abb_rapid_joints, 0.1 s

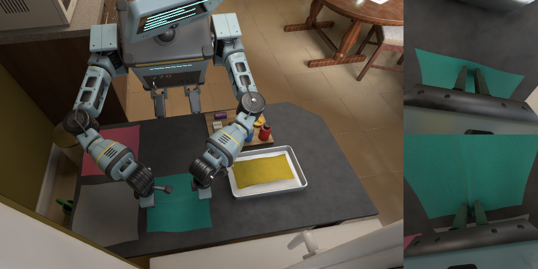R joints 111 22 -87 69 -101 84 -43, 623 -142 14, 0 0 -100, 100 1 0, 18. L joints 112 10 -88 61 79 -84 -39, 624 66 14, 1 1 -100, 100 0 1, 18. Torso joints 294. Base. Camera 975 21 925, -58 7 -81, 14 99 -1
T_ROB_R: MoveAbsJ [111.1,21.6,-86.7,68.8,-101.0,84.3,-43.1], vmax, fine, tool0;
T_ROB_R: g_MoveTo 18.1;
T_ROB_L: MoveAbsJ [111.8,10.4,-87.7,60.8,78.8,-84.2,-39.2], vmax, fine, tool0;
T_ROB_L: g_MoveTo 17.8;
Set_torso [294.0];
Set_base [0.0,0.0,0.0];

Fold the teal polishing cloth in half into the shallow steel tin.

T_ROB_R: MoveAbsJ [111.0,21.8,-86.7,69.1,-101.1,84.1,-43.0], vmax, fine, tool0;
T_ROB_R: g_MoveTo 12.1;
T_ROB_L: MoveAbsJ [111.7,10.8,-87.7,61.8,78.4,-83.7,-38.6], vmax, fine, tool0;
T_ROB_L: g_MoveTo 11.8;
Set_base [0.0,0.1,0.0];
